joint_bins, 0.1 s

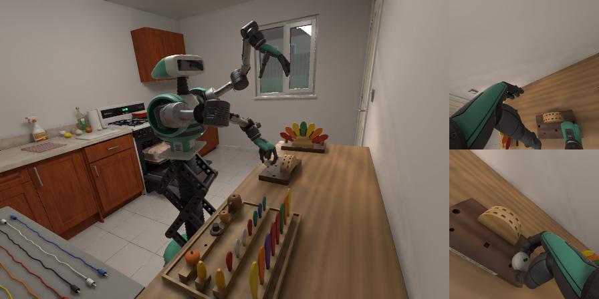R joints 99 28 -112 112 52 -82 112, 462 -53 969, 0 -1 -100, 94 -33 0, 34, tips 16 21 124, 24 70 125, 6 70 125, -10 42 56, -22 42 51. L joints 114 3 -57 67 61 -112 54, 491 -39 1393, 0 0 -100, -100 0 0, 96, tips 15 12 123, 21 -106 124, 4 -106 125, -13 -107 122, -28 -104 102. Torso joints 332. Base. Camera 512 -1071 1402, -25 91 -33, 97 23 -8

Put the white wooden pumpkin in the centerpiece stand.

128 128 128 128 128 128 128 50 128 128 128 128 128 128 128 128 128 128 128 128 128 128 128 128 128 128 128 128 128 128 255 128 128 128 128 128 128 128 128 128 128 128 128 128 128 128 128 128 128 128
